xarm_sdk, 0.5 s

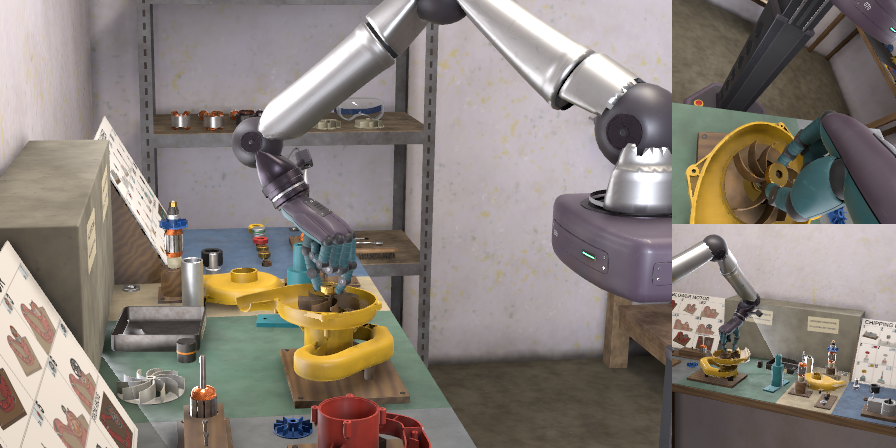R 434 -225 135, 0 0 -100, -83 56 0, 11, tips 16 29 125, 15 64 126, 7 45 63, -10 43 56, -22 41 51. Base. Camera 684 1329 604, -16 -96 -23, -99 16 1
arm.set_servo_cartesian([433.8, -224.9, 134.8, -179.9, 0.2, -124.3])
arm.set_gripper_position(93)
arm.move_thumb(15.5, 28.8, 124.6)
arm.move_index(15.5, 63.6, 125.6)
arm.move_middle(6.7, 45.0, 62.7)
arm.move_ring(-10.0, 43.3, 55.8)
arm.move_little(-21.6, 41.4, 50.8)
base.move(0.0, 0.0, 0.0)

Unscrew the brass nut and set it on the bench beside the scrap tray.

arm.set_servo_cartesian([433.3, -225.8, 135.3, -179.4, 0.1, -163.0])
arm.set_gripper_position(221)
arm.move_thumb(15.4, 18.8, 124.7)
arm.move_index(15.6, 73.9, 125.9)
arm.move_middle(6.7, 44.0, 67.7)
arm.move_ring(-10.0, 41.8, 59.3)
arm.move_little(-21.6, 40.9, 53.3)
base.move(-0.1, 0.0, 0.0)
